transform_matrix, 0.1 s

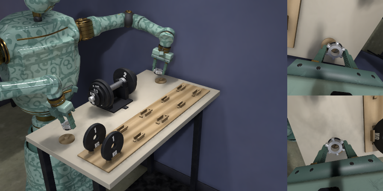R 432 -109 60, 1 22 -97, 98 19 5, 52. L 331 551 62, -16 -14 -98, -92 -32 20, 52. Base. Camera 1492 -661 809, -64 60 -48, 69 72 -2
right matrix: -0.200 0.980 0.008 0.432 0.955 0.193 0.225 -0.109 0.219 0.052 -0.974 0.060; gripper: 0.052
left matrix: 0.345 -0.924 -0.164 0.331 -0.935 -0.324 -0.142 0.551 0.078 0.203 -0.976 0.062; gripper: 0.052
base: 0.000 0.000 0.000

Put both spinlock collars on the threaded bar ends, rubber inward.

right matrix: -0.249 0.968 -0.006 0.422 0.855 0.223 0.469 -0.084 0.456 0.111 -0.883 0.070; gripper: 0.012
left matrix: 0.524 -0.804 -0.281 0.327 -0.844 -0.448 -0.293 0.533 0.110 0.391 -0.914 0.073; gripper: 0.012
